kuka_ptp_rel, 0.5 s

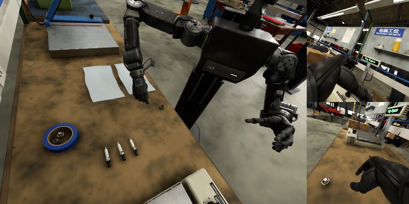R joints 63 103 -88 128 110 -29 -6, 351 -301 78, -13 40 -91, 94 35 1, 12, tips 13 22 104, 13 57 105, 5 36 62, -8 34 56, -18 33 50. L joints 12 29 -17 138 17 -39 83, 485 73 263, 45 -88 -19, -85 -35 -41, 81, tips 13 10 103, 18 -89 104, 3 -89 105, -11 -90 102, -24 -88 86. Torso joints 688. Camera 809 -220 549, -69 -8 -72, -30 94 19

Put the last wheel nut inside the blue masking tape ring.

R: PTP_REL {A1 -2.35, A2 0.14, A3 -0.87, A4 3.68, A5 -3.81, A6 2.09, A7 1.07}
R: GRIP(12.6)
